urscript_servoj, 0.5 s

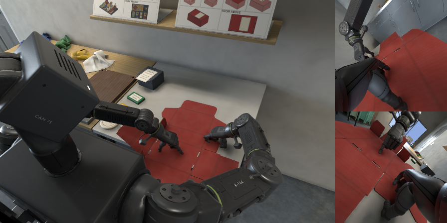R joints 57 31 -70 54 110 -66 -85, 565 -154 1, 0 10 -99, -2 99 10, 28, tips 13 11 91, 13 67 92, 5 37 63, -8 34 56, -18 33 50. L joints 63 34 -94 100 67 -38 -5, 447 2 11, 0 -2 -100, -28 96 -2, 61, tips 13 12 103, 13 -87 104, 5 -36 62, -8 -34 56, -18 -33 50. Torso joints 716. Base. Camera -62 -314 817, 62 38 -69, 46 -89 -8
servoj([0.9919, 0.5400, -1.2132, 0.9506, 1.9190, -1.1468, -1.4876]) # right
rq_move(167) # right
set_thumb([0.013, 0.011, 0.091]) # right
set_index([0.013, 0.067, 0.092]) # right
set_middle([0.005, 0.037, 0.063]) # right
set_ring([-0.008, 0.034, 0.056]) # right
set_little([-0.018, 0.033, 0.050]) # right
servoj([1.0991, 0.5892, -1.6429, 1.7474, 1.1676, -0.6619, -0.0830]) # left
rq_move(62) # left
set_thumb([0.013, 0.012, 0.103]) # left
set_index([0.013, -0.087, 0.104]) # left
set_middle([0.005, -0.036, 0.062]) # left
set_ring([-0.008, -0.034, 0.056]) # left
set_little([-0.018, -0.033, 0.050]) # left
set_torso([0.716])
set_base([0.000, 0.000, 0.0000])

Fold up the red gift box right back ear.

servoj([1.0116, 0.5174, -1.2381, 0.9329, 1.9346, -1.1435, -1.4840]) # right
set_thumb([0.013, 0.011, 0.090]) # right
set_little([-0.018, 0.032, 0.050]) # right
servoj([1.0770, 0.5760, -1.6517, 1.7033, 1.1754, -0.6358, -0.1158]) # left
rq_move(66) # left
set_thumb([0.012, 0.009, 0.104]) # left
set_index([0.013, -0.090, 0.103]) # left
set_little([-0.018, -0.033, 0.051]) # left
set_torso([0.715])
set_base([0.000, 0.000, 0.0001])
